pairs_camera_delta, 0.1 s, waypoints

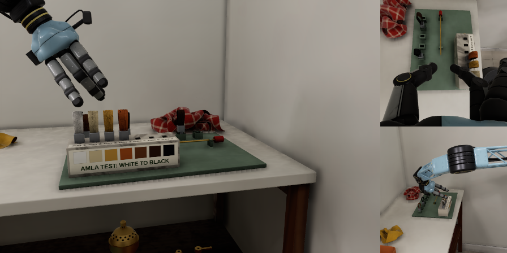R -219 -84 739, 58 75 30, 24 20 -95, 30, tips 0 -27 175, 30 125 157, 0 26 178, -30 124 157. Camera 246, 0 -98 -22

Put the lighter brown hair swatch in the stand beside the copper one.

position x=-36 y=-7 z=+44 rotation rx=-0.4 ry=+0.4 rz=+0.0 grip=+1 thumb thumb_x=+0 thumb_y=-1 thumb_z=+0 index index_x=+0 index_y=+1 index_z=-1 middle middle_x=+0 middle_y=+0 middle_z=+0 ring ring_x=+0 ring_y=+1 ring_z=-1
